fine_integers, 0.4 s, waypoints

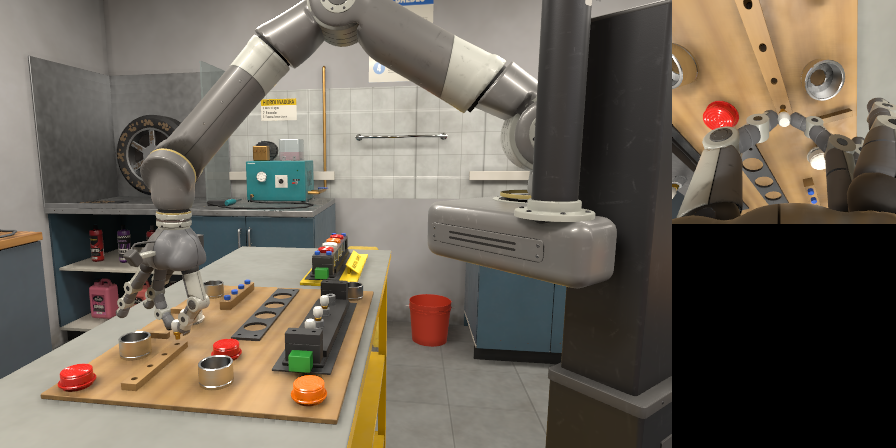R 460 491 67, 4 3 -100, 88 47 5, 13, tips 0 -19 175, 30 112 167, 0 17 177, -30 111 168. Base. Camera -387 689 369, 83 -54 -15, -55 -84 -1
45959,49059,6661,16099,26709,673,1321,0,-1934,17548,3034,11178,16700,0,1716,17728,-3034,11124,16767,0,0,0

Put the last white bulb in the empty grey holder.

46032,41848,10661,16140,26747,483,0,0,-643,17058,3034,9881,17493,0,-184,16927,-3034,9921,17498,28,0,-5
